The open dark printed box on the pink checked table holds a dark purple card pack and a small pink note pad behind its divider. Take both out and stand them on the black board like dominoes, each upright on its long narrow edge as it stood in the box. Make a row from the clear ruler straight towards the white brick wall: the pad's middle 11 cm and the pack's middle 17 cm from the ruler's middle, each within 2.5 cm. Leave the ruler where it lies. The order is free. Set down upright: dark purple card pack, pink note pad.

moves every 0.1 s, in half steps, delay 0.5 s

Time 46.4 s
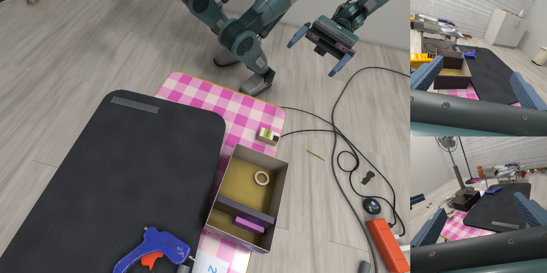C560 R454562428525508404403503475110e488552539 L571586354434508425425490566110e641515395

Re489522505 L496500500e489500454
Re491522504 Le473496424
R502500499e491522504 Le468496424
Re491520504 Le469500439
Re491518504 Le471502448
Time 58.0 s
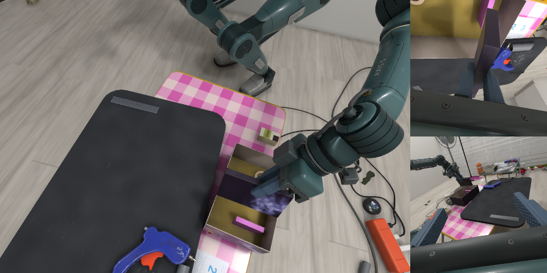C560 R454576428525508404403502475110e480587544 L533609281450586487468468411016e600550351

L398514546
L400518546501496502500
L400520546502494499500
L401522547502494499500
L403522547500496500500
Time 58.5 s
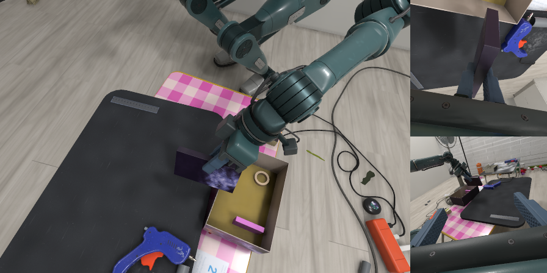C560 R454576428525508404403503475110e480587544 L508609293452586486472469409016e590555351

L403526547501496502500
L404528546
L406530545
L413530541
L428530534
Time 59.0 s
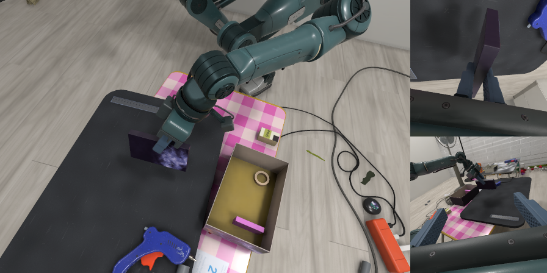C560 R454576428525508404403503475110e480587544 L481614306453587485476471407016e571562353

L446528526
L464526517
L477524511
L489516505
hold
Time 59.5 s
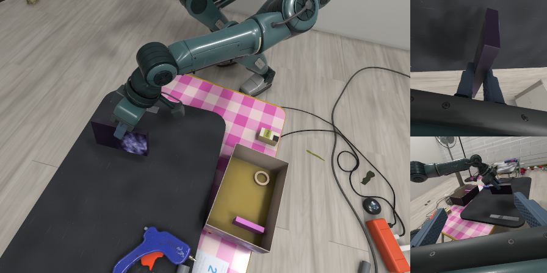C560 R454576428525508404403503475110e480587544 L456622318452587484478471407016e548565361

hold
hold
L502508499
L501518502
L501522502
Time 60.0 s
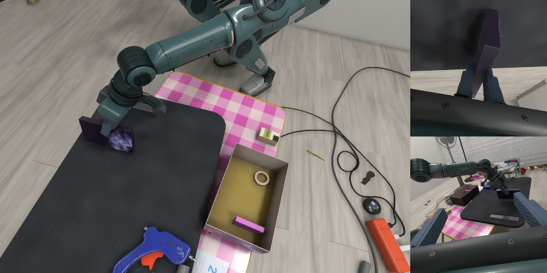C560 R454576428525508404403503475110e480587544 L447628322452586484478471407016e537564367

L500518500499500498500
L499514498
L498510501
hold
hold
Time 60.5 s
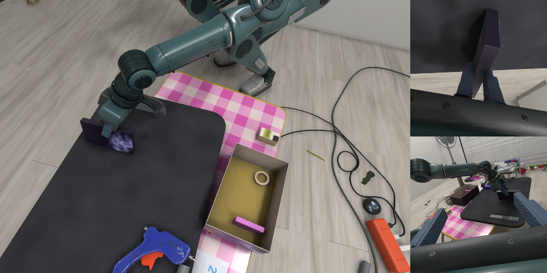C560 R454576428525508404403503475110e480587544 L447631322452586484478471407016e536564368

L503508501502500499511
hold
hold
hold
L499498498
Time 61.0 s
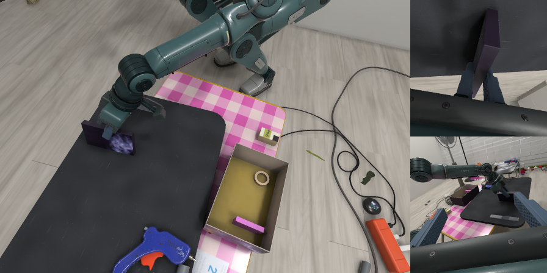C560 R454576428525508404403502475110e480587544 L446633322452586484478470407016e534564369

L498496492496500500500
L496494487490500503500
L494492483488500503500
L494494483488500503500
L497496488
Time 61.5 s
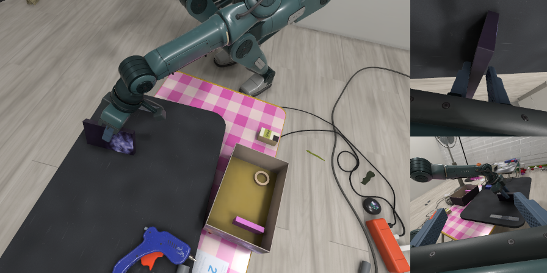C560 R454576428525508404403503475110e480587544 L447634322453587484478471407027e533563369

hold
hold
hold
L500500500500500500516
hold
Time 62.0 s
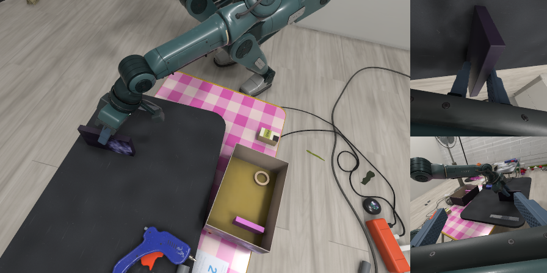C560 R454576428525508404403503475110e480587544 L445632318451584477478463410027e533563369

hold
hold
hold
hold
hold
hold
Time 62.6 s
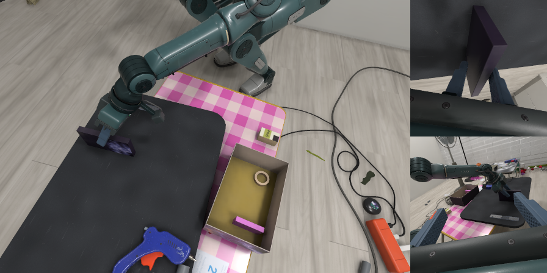C560 R454576428525508404403503475110e480587544 L445632318451584477478463410035e533563369

L503482501
L512462501
L539448494
L562446486
L585456473499500498500
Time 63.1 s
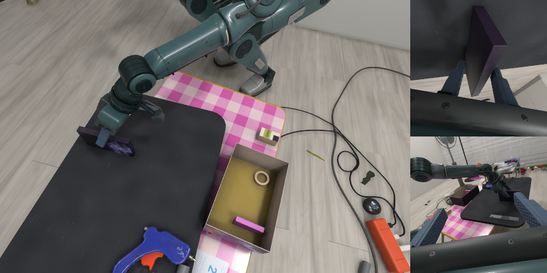C560 R454576428525508404403503475110e480587544 L445632318451584477478463410043e533563369

L596470465497500495519
L605482459497500493500
L605486459496500491500
L604494457496500487500
L603496455496500487500
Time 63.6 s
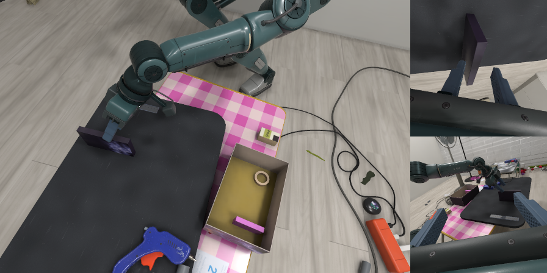C560 R454576428525508404403503475110e480587544 L453622317451584477478463410043e547565362

L605498454494500487500
L604500457494500487500
L605500454496500487500
L605502454496500487500
L602506454494500487500
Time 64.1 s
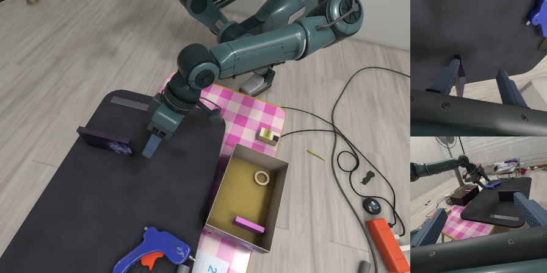C560 R454576428525508404403503475110e480587544 L482617306459587473475461411062e571563354

L602508454495500489500
L602510454495500489500
L603512451495500489500
L597518453497500493500
L588522456498500496500
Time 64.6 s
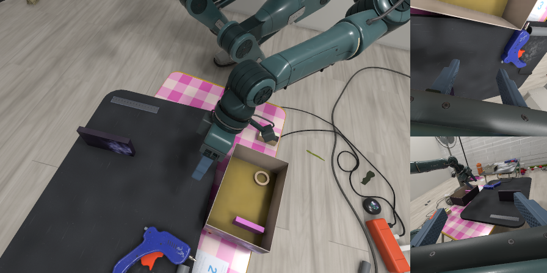C560 R454576428525508404403503475110e480587544 L510618294469590469470460413062e588556351

L563526465
L536524474
L515516489
hold
hold
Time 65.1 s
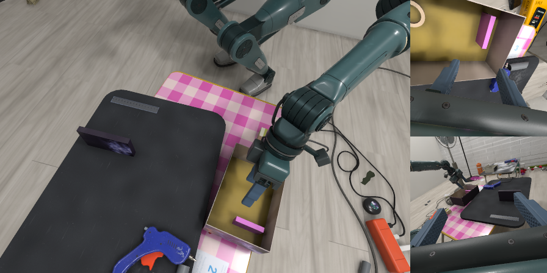C560 R454576428525508404403503475110e480587544 L537621281476591465467459415062e600549351

L498518496501500497500
L495534489
L490552485502498499500
L491560482503498501500
L490560485
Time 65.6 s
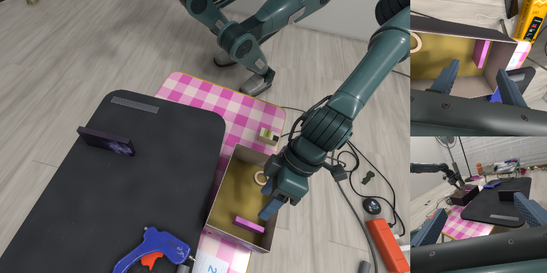C560 R454576428525508404403503475110e480587544 L544625277476591465467459415062e600550352

L491548486
L493536490499500498500
L495528494
L496514497
hold
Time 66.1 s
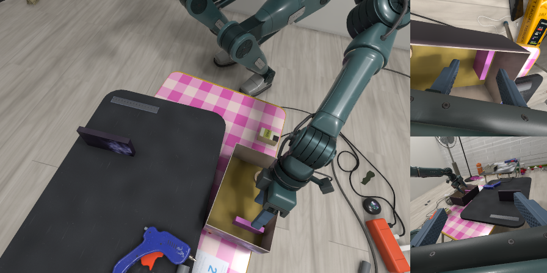C560 R454576428525508404403503475110e480587544 L542637273477592467467461414062e591558352

hold
L502502499
hold
hold
L500498500500500500460
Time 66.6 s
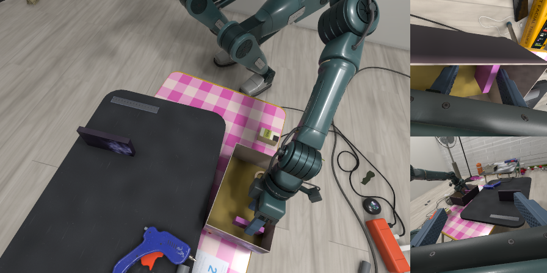C560 R454576428525508404403503475110e480587544 L540644271478592467467461414062e578562353

L500500500500500500460
L500500500500500500460
L498500501500500500460
L500500500500500500465
hold
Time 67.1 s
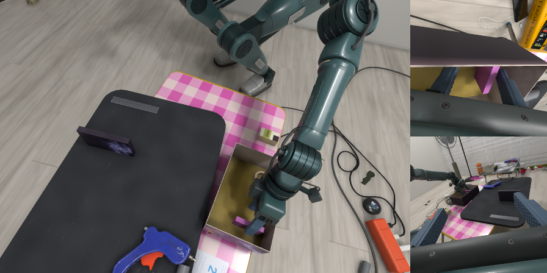C560 R454576428525508404403503475110e480587544 L541644271478592466467461414062e577562353

L500500500
hold
hold
hold
L500500500500500500497
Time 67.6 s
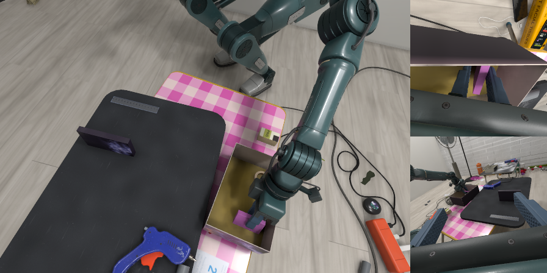C560 R454576428525508404403503475110e480587544 L541644271478592466467461414021e578562353

L500500500500500500497
L500500500500500500497
L500500500500500500497
L500500500500500500497
L500500500500500500497
L500500500500500500497
L500500500500500500497
L500500500500500500497
L500500500500500500497
L500498500500500500497
L500488500500500500497
L500472500500500500497
L502454499500500500497
L500442500500500500497
L496434502500498500497
L489428505500498500497
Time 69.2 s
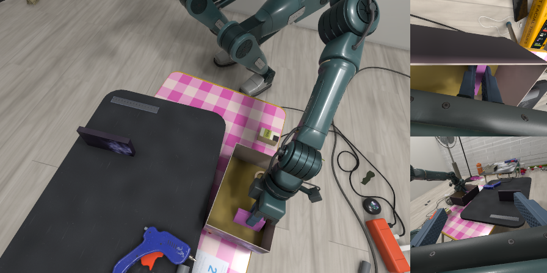C560 R454576428525508404403503475110e480587544 L540644271478592467467461414011e578562353

L469432519502498499497
L447440537503498501497
L426454549501496502497
L418464555500496500497
L411472560500496500497
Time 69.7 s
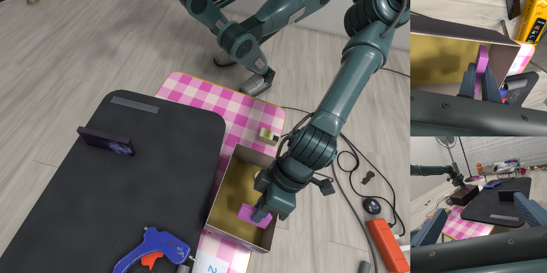C560 R454576428525508404403503475110e480587544 L540630271478592466468461414011e588557351

L413476559500496500497
L411484560502496499497
L409488561502494499497
L409490561501494502497
L410494563501496502497
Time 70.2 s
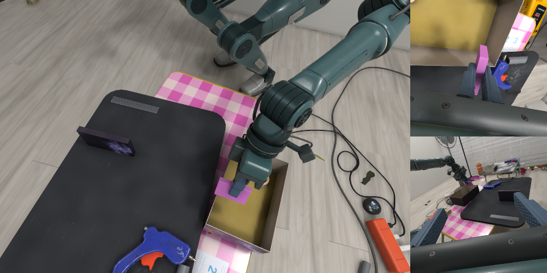C560 R454576428525508404403503475110e480587544 L526617281479592466470461413011e591552350

L410498563502496499497
L410500563502496499497
L409504561500496500497
L409510561500496500497
L412516562500496500497
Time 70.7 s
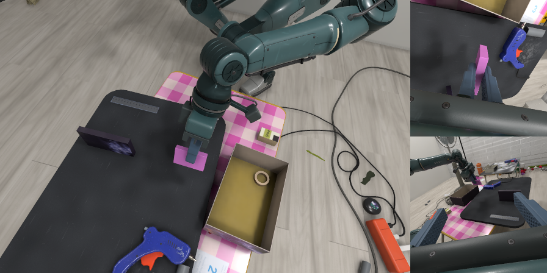C560 R454576428525508404403503475110e480587544 L502613298481592466474462411011e580556350

L412520562500498500497
L416528560500498500497
L417536558500498500497
L425548551500500500497
L437556544501502502497
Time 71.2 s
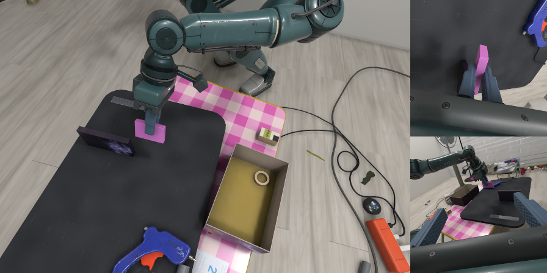C560 R454576428525508404403503475110e480587544 L476614316483592466478462410011e560561355

L456558532501500502497
L473554522500500500497
L487544511500500500497
L493534503500500500497
L498518501500500500497
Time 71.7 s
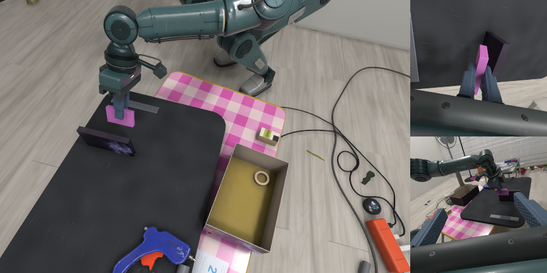C560 R454576428525508404403503475110e480587544 L454623331483592465479462410011e538564366

L498506501500500500497
L502500499500500500497
L500500500500500500497
L502502499500500500497
L500510500500500500497
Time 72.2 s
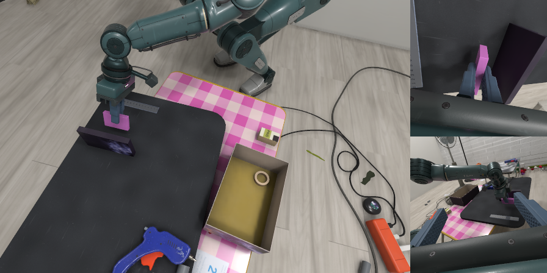C560 R454576428525508404403503475110e480587544 L449635335483592466479463410011e527564376

L500518500500500500497
L500520500500500500497
L500516500500500500497
L500514500500500500497
L500510500500500500497
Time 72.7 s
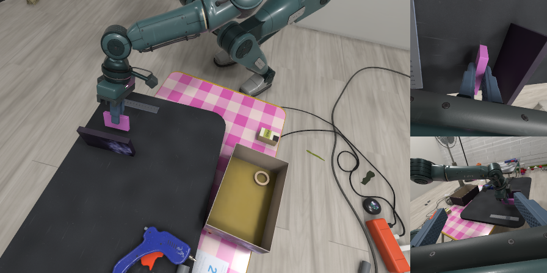C560 R454576428525508404403503475110e480587544 L449636335483592466479463410011e527564376

L499506503500500500504
L501506502
hold
hold
L501506502500500500510
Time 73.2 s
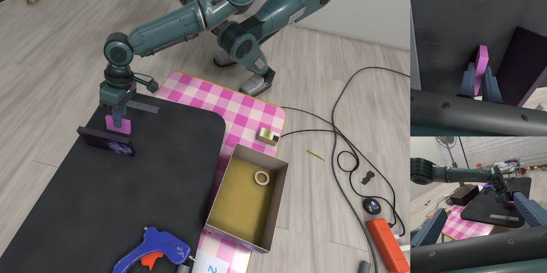C560 R454576428525508404403503475110e480587544 L449640335483592466479463410011e524564379

hold
hold
hold
L500498496498500501500
L497496490495500503500
L496496487492500502500
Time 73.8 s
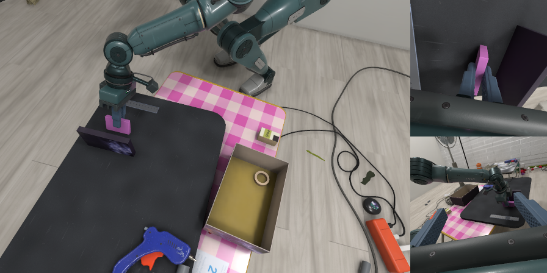C560 R454576428525508404403502475110e480587544 L449640335483592465479462410012e524564379

L496494487492500502500
L496494491492500502500
L499498494
hold
hold
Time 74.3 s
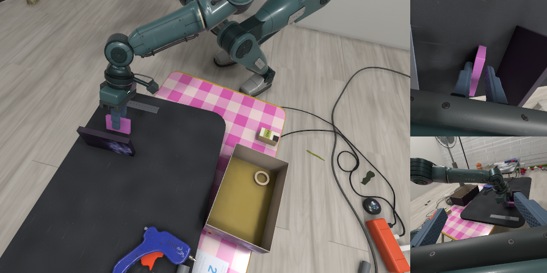C560 R454576428525508404403503475110e480587544 L448640334482591464479460411021e524564379

hold
L500500500500500500517
hold
hold
hold
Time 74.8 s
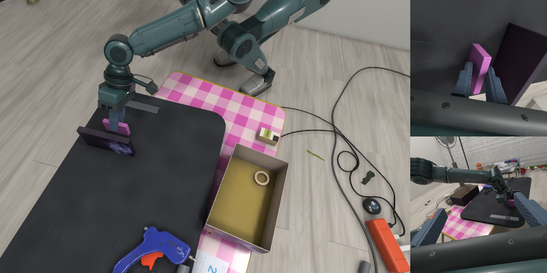C560 R454576428525508404403503475110e480587544 L448640332482589459480456413021e523564380

hold
hold
hold
hold
L502482504e519498475
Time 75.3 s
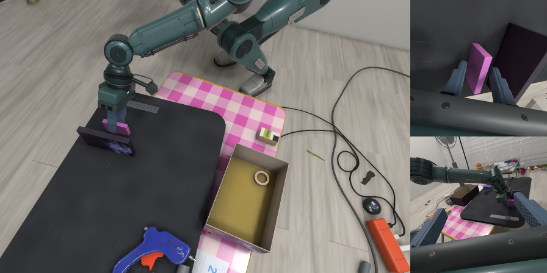C560 R454576428525508404403503475110e480587544 L448639332482589459480456413038e523564380

L503460507e534500459
L506436513e545498454
L509422518
L517416521
L526422527500500500540
L540432537500500500540
L552444544502500499540
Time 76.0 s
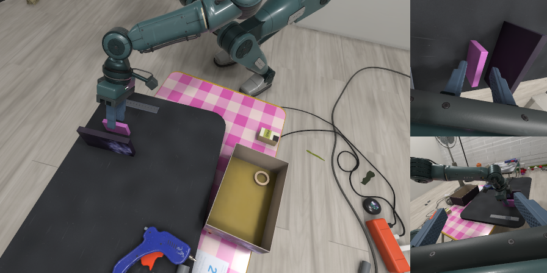C560 R454576428525508404403503475110e480587544 L448634333482589459479456413038e527564375

L561460549502500499540e558522483
L564470547500500500540e558542501
L556482538500500500540e547542511
L542488527500500500533e531530510
L522496514e514516507
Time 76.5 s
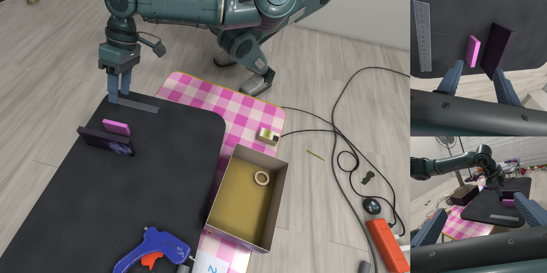C560 R454576428525508404403503475110e480587544 L455614341481589459479455413055e540563364

hold
L500500500
hold
hold
hold
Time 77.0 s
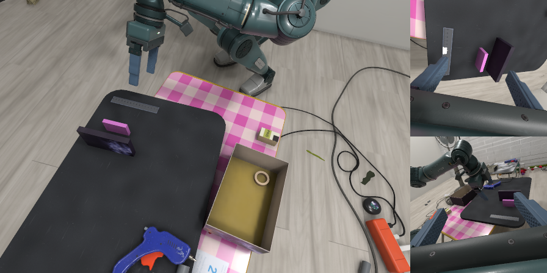C560 R454576428525508404403503475110e480587544 L469608351481589459479456413100e553570363

hold
hold
hold
hold
hold
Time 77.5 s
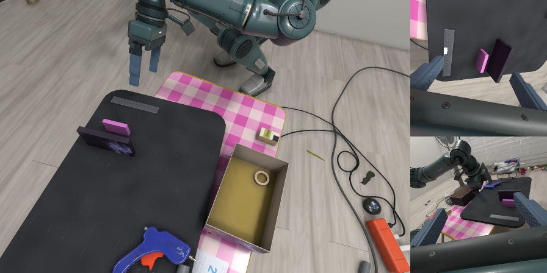C560 R454576428525508404403503475110e480587544 L470608351481589459479456413110e554571363

hold
hold
hold
hold
hold
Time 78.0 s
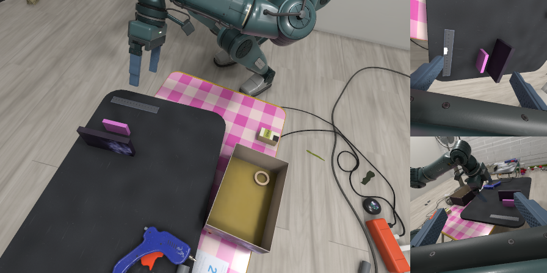C560 R454576428525508404403503475110e480587544 L470608351481589459479456413110e554571363

done
